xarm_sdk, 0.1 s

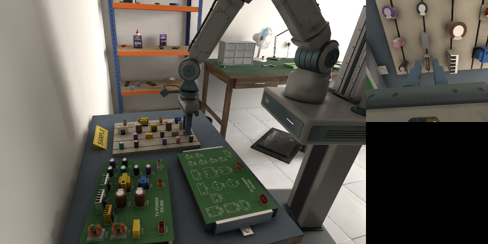R 528 79 44, 0 0 -100, 20 -98 0, 22. Camera 592 774 423, -6 -89 -45, -100 5 4
arm.set_servo_cartesian([528.1, 78.8, 44.1, -180.0, -0.2, 11.3])
arm.set_gripper_position(168)

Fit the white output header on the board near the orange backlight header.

arm.set_servo_cartesian([525.8, 77.6, 37.2, -180.0, -0.3, 11.2])
